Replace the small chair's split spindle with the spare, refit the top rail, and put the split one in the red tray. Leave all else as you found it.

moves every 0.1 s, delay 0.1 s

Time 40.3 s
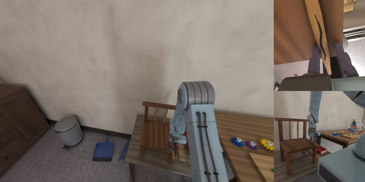C534 R562682352500600500598500480029e552555325

hold
hold
hold
hold
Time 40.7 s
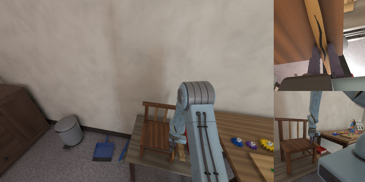C534 R562682352500600500598500480015e552555325

hold
hold
R501489500
R505479499
R520480497
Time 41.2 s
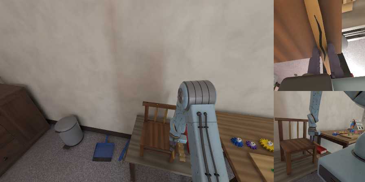C534 R563678352500600500598500480015e551552322

R537487496
R547494495
R550498496500499500500
R551502500
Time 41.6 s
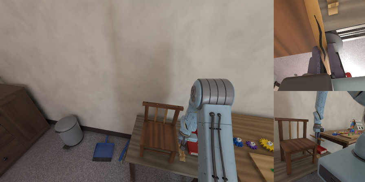C534 R584674351500600500598500481015e564550319

R550506506
R547511515
R543516522500499500500
R536520529
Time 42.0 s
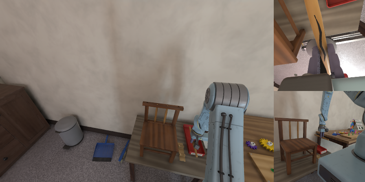C534 R602679357499600499598500482015e578558323

R530523533
R526525537501500499500
R523525538
R521526539e508542522
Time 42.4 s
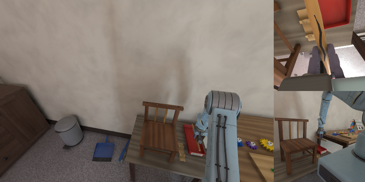C534 R614689372500600500598500482015e585573332

R520526539e507544520
R520525538e509546517
R519523535e510545513
R515518527e508537509
